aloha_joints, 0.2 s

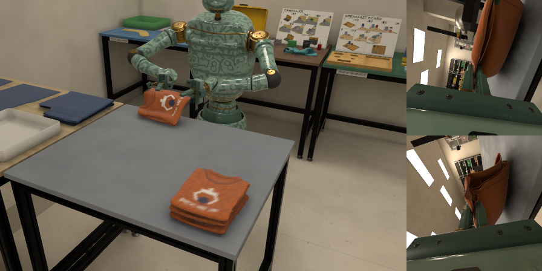R joints 82 34 -90 107 -8 -71 28, 672 -66 99, 96 27 0, -1 1 -100, 8. L joints 83 33 -91 107 -7 -71 28, 676 67 98, 97 -26 0, 0 0 -100, 7. Torso joints 181. Base. Camera 2030 778 686, -81 -36 -45, -42 91 3
[1.448, 0.578, -1.586, 1.860, -0.125, -1.242, 0.490, 0.06, 1.433, 0.585, -1.571, 1.875, -0.131, -1.231, 0.483, 0.07, 0.181, 0.000, 0.000, 0.000]

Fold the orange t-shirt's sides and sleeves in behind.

[1.465, 0.575, -1.582, 1.838, -0.114, -1.218, 0.482, 0.04, 1.468, 0.578, -1.586, 1.850, -0.114, -1.214, 0.491, 0.06, 0.182, 0.000, 0.000, 0.000]
